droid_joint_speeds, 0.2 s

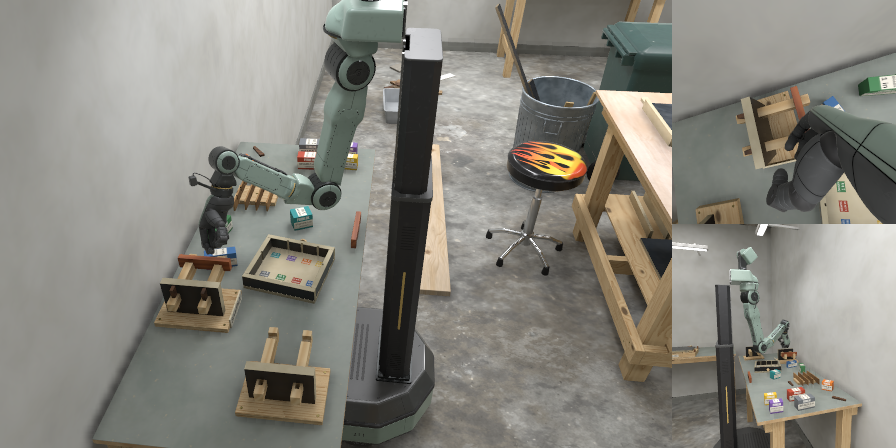R joints -28 7 121 20 -111 88, 424 321 197, -33 75 -57, 57 -33 -75, 21, tips 22 27 129, 23 82 131, 7 53 89, -13 48 80. Torso joints 760. Base. Camera -60 1459 1237, 10 -78 -62, -99 -12 0

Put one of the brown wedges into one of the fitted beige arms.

[0.50, -0.25, 0.24, -0.20, 0.00, -0.08, 0.84, -0.005, 0.012, 0.000, 0.000, 0.000, 0.000, 0.000, 0.000, 0.000, 0.000, 0.000, 0.000, 0.000, 0.000, 0.000, 0.00]
